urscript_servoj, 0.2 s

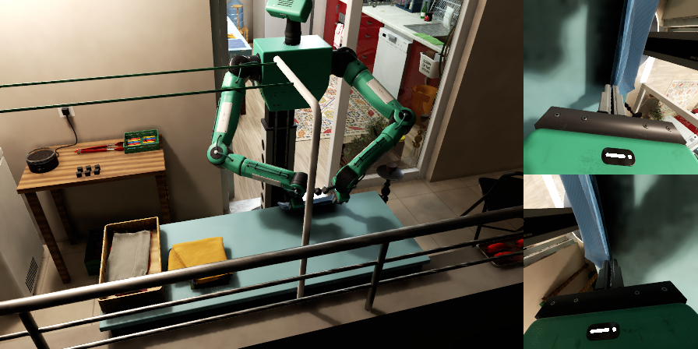R joints 42 22 -65 85 65 -103 -34, 478 -101 875, -41 -1 -91, 91 -1 -41, 3. L joints 64 26 -99 86 89 -81 -31, 478 107 875, -41 1 -91, -91 1 41, 2. Torso joints 809. Base. Camera 1773 -547 2013, -79 19 -58, 23 97 1
servoj([0.7244, 0.3922, -1.1271, 1.4906, 1.1375, -1.7963, -0.6009]) # right
rq_move(247) # right
servoj([1.1211, 0.4595, -1.7245, 1.4950, 1.5501, -1.4057, -0.5418]) # left
rq_move(250) # left
set_torso([0.809])
set_base([0.000, 0.000, 0.0000])

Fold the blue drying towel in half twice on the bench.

servoj([0.7527, 0.3432, -1.1332, 1.3360, 1.1871, -1.8092, -0.6824]) # right
rq_move(243) # right
servoj([1.1022, 0.4005, -1.7147, 1.3403, 1.6201, -1.4618, -0.6423]) # left
rq_move(255) # left
set_base([0.000, 0.000, -0.0004])
